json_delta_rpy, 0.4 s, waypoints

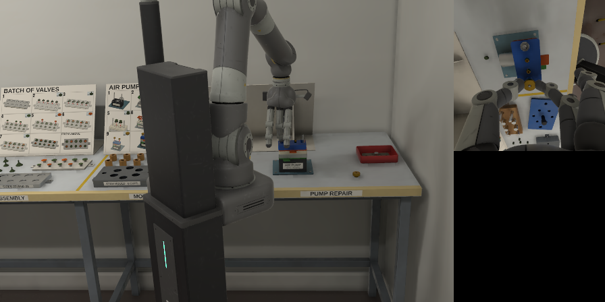R 434 220 941, -1 0 -100, -75 -66 1, 18, tips 0 -21 175, 30 95 176, 0 20 177, -30 95 176. Base. Camera -698 -1167 1521, 51 79 -33, 83 -56 -5

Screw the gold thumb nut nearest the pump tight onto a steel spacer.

{"arm": {"position": {"x": -0.7, "y": 1.0, "z": 1.1}, "rotation": {"roll": -0.1, "pitch": -0.1, "yaw": -7.6}, "grip": 0.02, "thumb": {"thumb_x": 0.0, "thumb_y": 24.0, "thumb_z": -11.0}, "middle": {"middle_x": 0.0, "middle_y": -37.0, "middle_z": -19.0}, "ring": {"ring_x": 0.0, "ring_y": -0.6, "ring_z": 0.5}}, "base": {"forward": 0.3, "left": 0.0, "turn_left": 0.0}}
